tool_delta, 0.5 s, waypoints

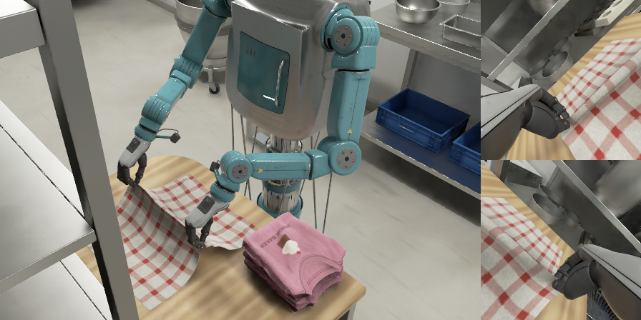R -307 955 1102, -1 100 -2, -74 -2 -67, 0, tips 15 43 122, 19 57 124, 4 57 124. L -99 956 873, -1 100 -2, 74 2 67, 0, tips 16 -43 123, 23 -56 125, 4 -53 124. Base. Camera 1848, 0 62 78, 100 0 0

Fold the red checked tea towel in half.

R500506457498500500500t503520491i500486494m501494498 L500494457501501500500t503478490i498516493m500506497
